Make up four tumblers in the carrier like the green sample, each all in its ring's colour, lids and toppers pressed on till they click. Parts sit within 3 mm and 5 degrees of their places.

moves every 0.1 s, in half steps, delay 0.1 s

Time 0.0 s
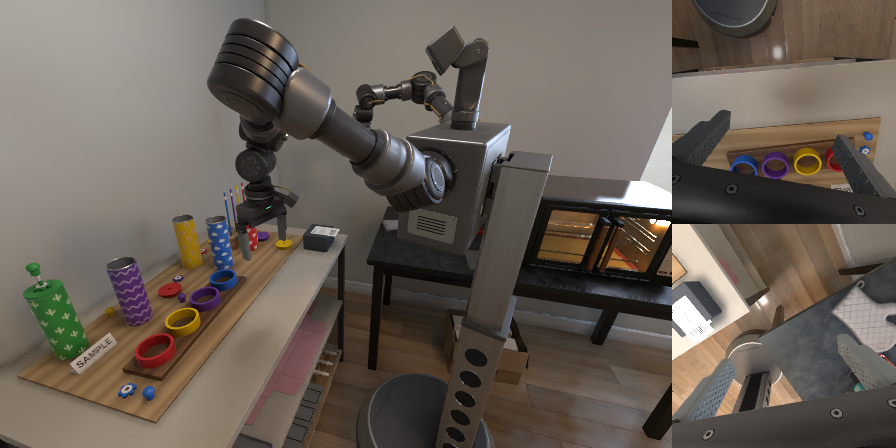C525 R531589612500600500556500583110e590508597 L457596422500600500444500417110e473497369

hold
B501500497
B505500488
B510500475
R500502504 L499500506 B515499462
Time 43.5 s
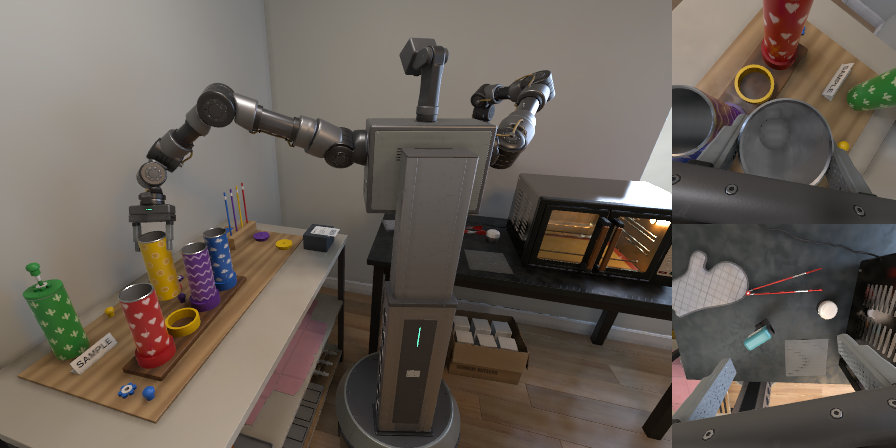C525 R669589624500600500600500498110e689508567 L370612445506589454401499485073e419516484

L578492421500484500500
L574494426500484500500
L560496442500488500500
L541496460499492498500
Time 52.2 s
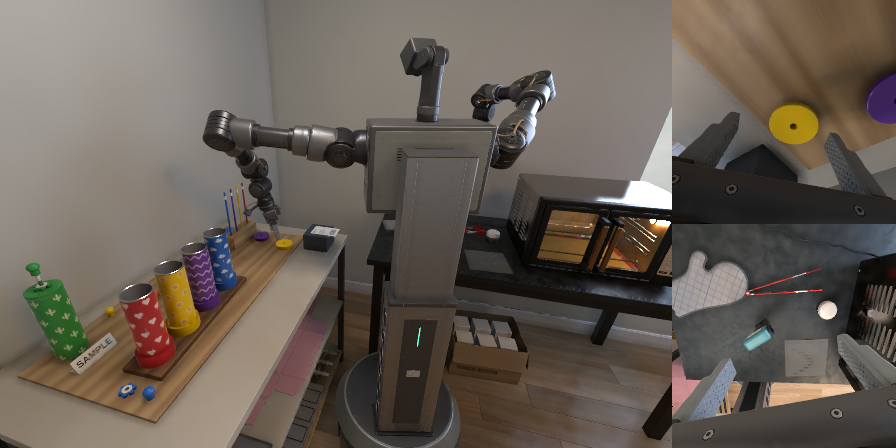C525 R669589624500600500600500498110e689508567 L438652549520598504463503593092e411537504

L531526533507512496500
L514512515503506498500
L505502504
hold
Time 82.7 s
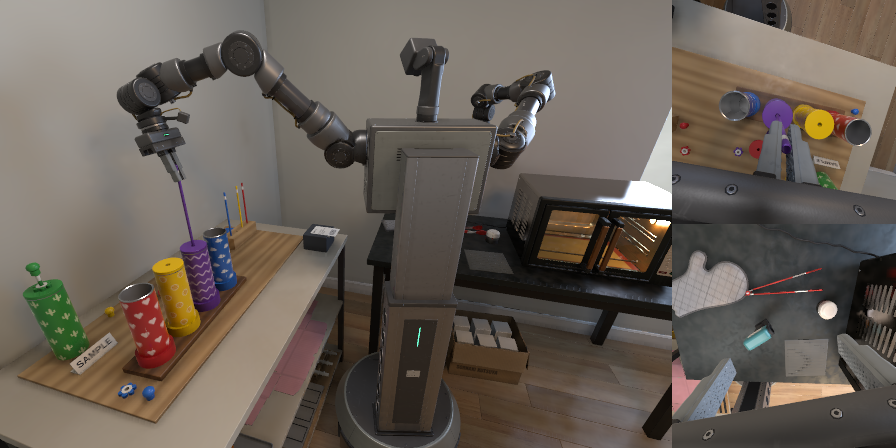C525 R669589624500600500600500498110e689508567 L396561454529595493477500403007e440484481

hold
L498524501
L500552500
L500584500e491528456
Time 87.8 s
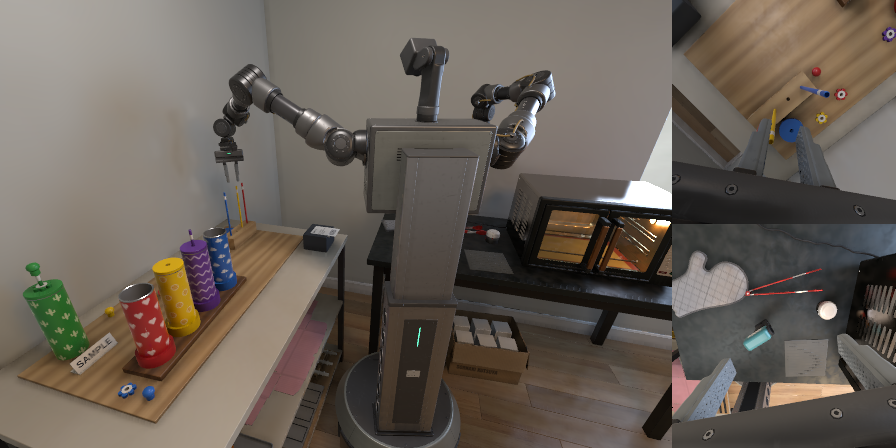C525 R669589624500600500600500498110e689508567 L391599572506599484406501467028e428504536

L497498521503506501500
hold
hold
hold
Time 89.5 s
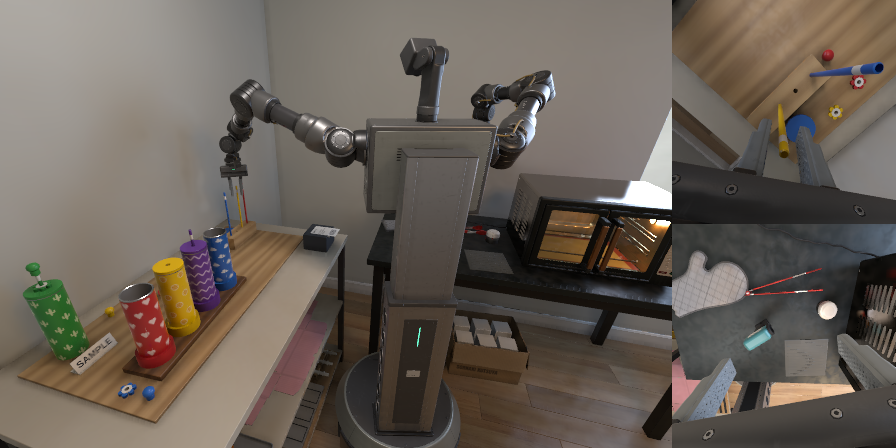C525 R669589624500600500600500498110e689508567 L391616576504599485404499471028e425515542

hold
hold
hold
L500500500500500500497
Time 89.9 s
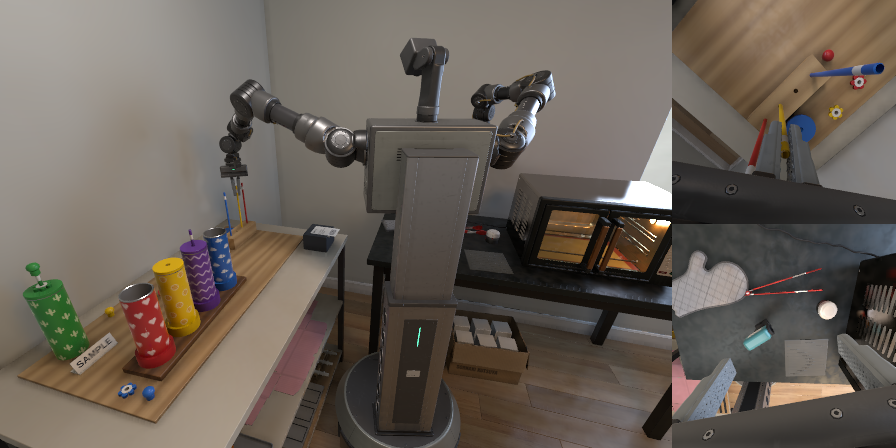C525 R669589624500600500600500498110e689508567 L391616576504599485404499471008e425515543

hold
hold
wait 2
L500476500
L500450500
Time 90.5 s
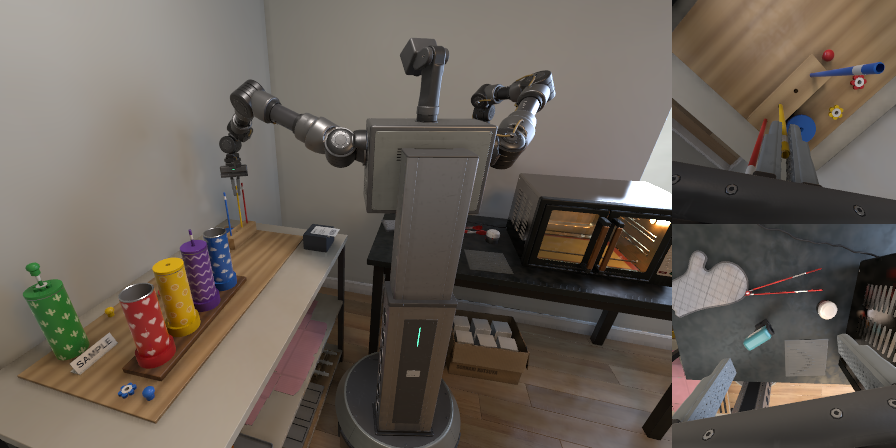C525 R669589624500600500600500498110e689508567 L391616576504599485404500471007e425515543

L501422497
L496406491500498500500
L483416470500494500500
L468436447500490500500e507462467
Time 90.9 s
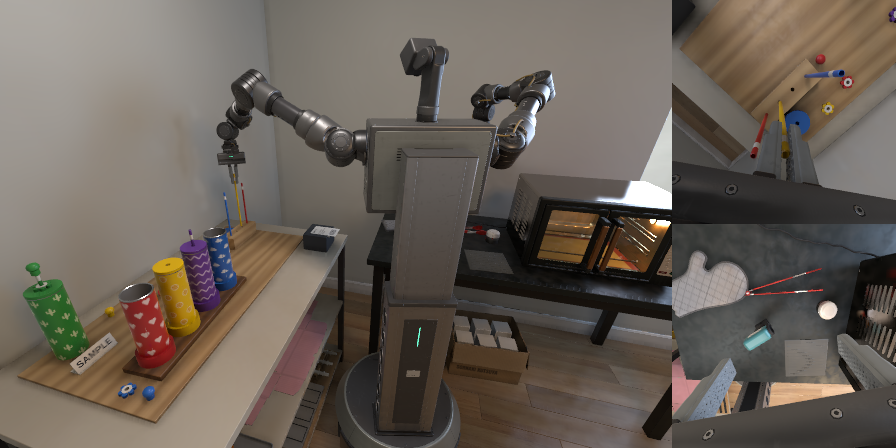C525 R669589624500600500600500498110e689508567 L391600575505599485405500470007e428507540

L452458426500484500500
L442468414498482501500
L441474407498480501500
L442472406500480500500
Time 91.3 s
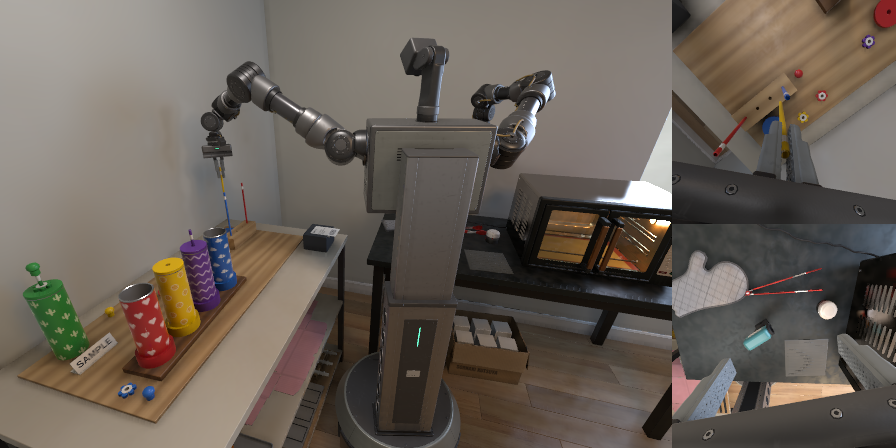C525 R669589624500600500600500498110e689508567 L381591560506599486408500460007e428502532

L447470406500480500500
L453470404498480501500
L458470401498480501500
L465470397498480501500
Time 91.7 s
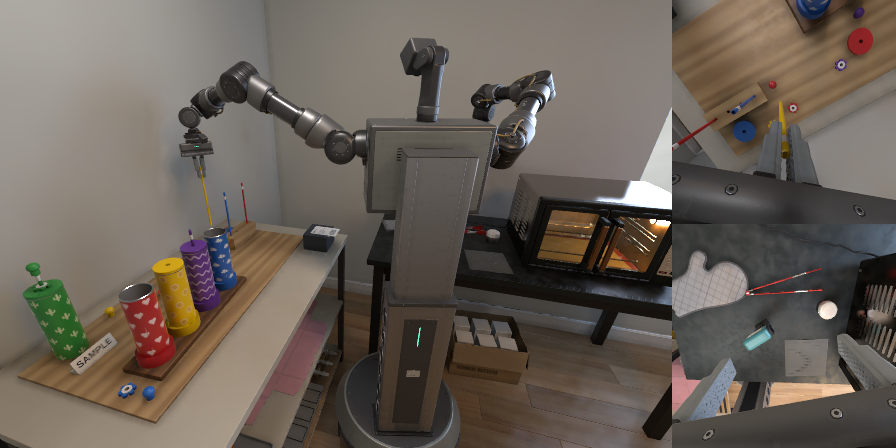C525 R669589624500600500600500498110e689508567 L370585540508599487415500447007e425502523

L472468394500480500500
L480468391500478500500
L487466392498478501500
L492466391497478499500
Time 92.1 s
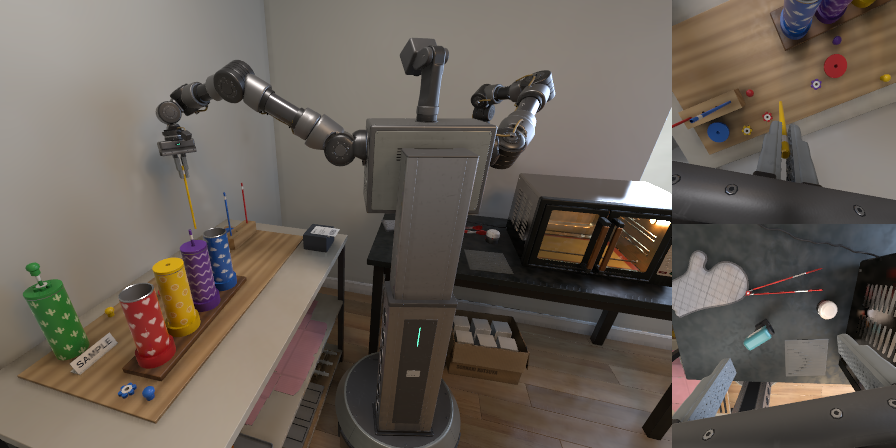C525 R669589624500600500600500498110e689508567 L365579518510599489424500435007e424501513

L495466392497478499500
L497468392498478501500
L497468392500478500500e505492459
L499468391500478500500
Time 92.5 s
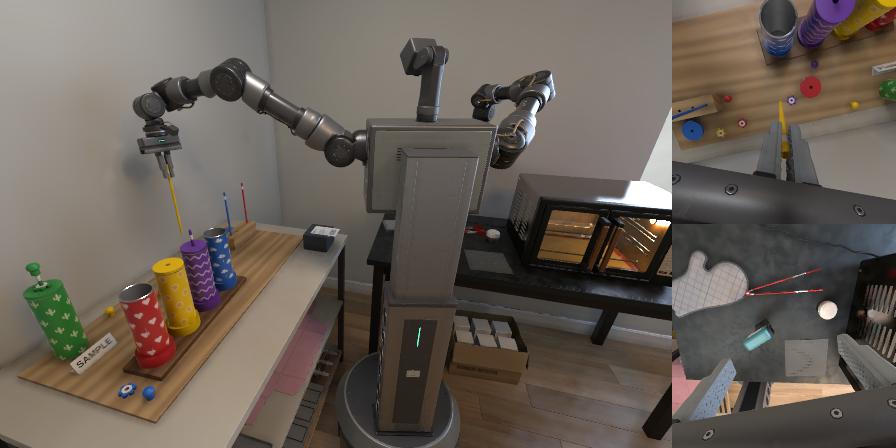C525 R669589624500600500600500498110e689508567 L364572496511599490436500423007e424500504

L506468391498478501500
L514468391498478501500
L522468393499478498500
L528468396499480498500
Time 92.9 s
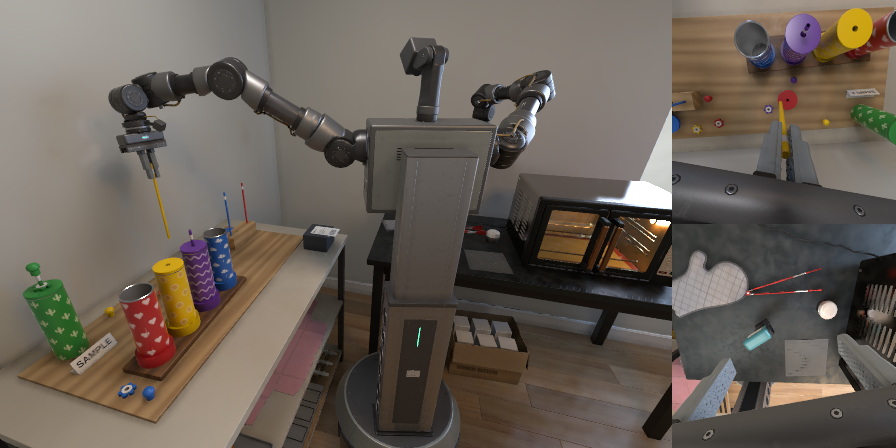C525 R669589624500600500600500498110e689508567 L366566473513599492449500414007e425499495

L535470399498480501500
L543472401498480501500
L551472401499480498500
L552472403499482498500
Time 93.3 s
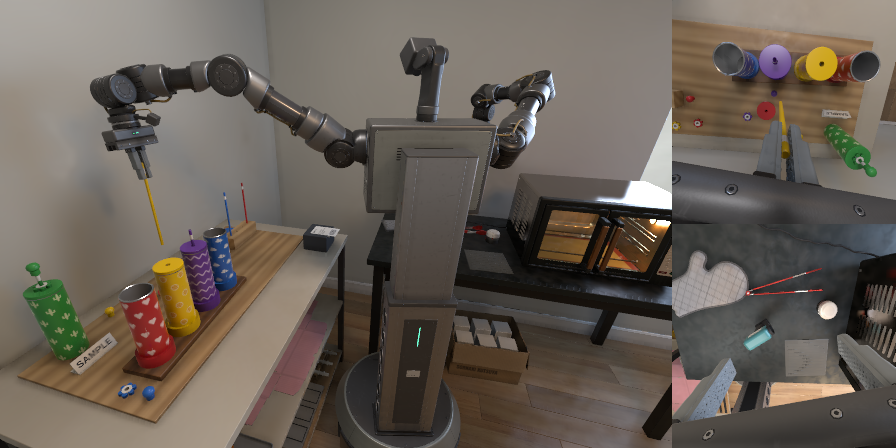C525 R669589624500600500600500498110e689508567 L373560452514599494462500408007e428497486

L551476405500482500500
L549482409498482501500
L539492427499486498500
L528498447499490498500
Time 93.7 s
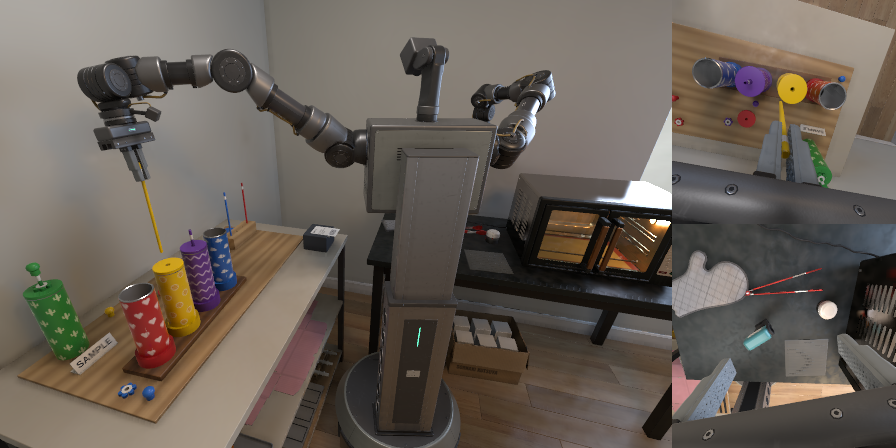C525 R669589624500600500600500498110e689508567 L384555433514599496474500403007e433494476

L513500472
hold
hold
hold
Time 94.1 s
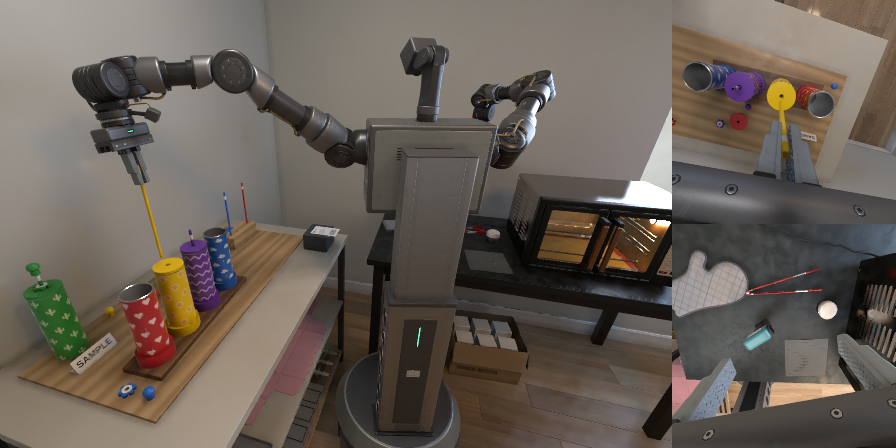C525 R669589624500600500600500498110e689508567 L386555428515599496477500403007e434495472

hold
L512508497
L521516496
L519518497
